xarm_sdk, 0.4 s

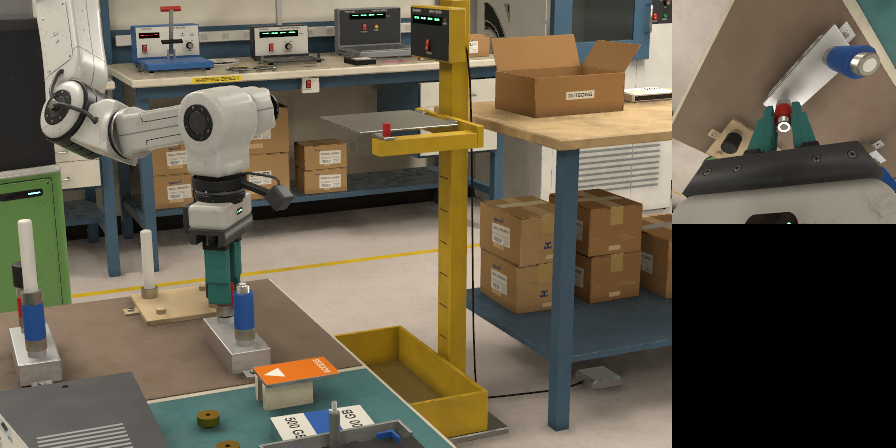R 914 -62 929, 0 0 -100, 61 -79 0, 24. Base. Camera 2048 -702 1345, -79 57 -25, 59 81 -2
arm.set_servo_cartesian([913.8, -61.8, 929.4, -180.0, 0.0, 37.5])
arm.set_gripper_position(213)
base.move(0.0, 0.0, 0.0)

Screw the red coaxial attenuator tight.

arm.set_servo_cartesian([913.1, -62.1, 929.0, -180.0, 0.0, 34.9])
arm.set_gripper_position(316)
base.move(-0.1, 0.0, 0.0)
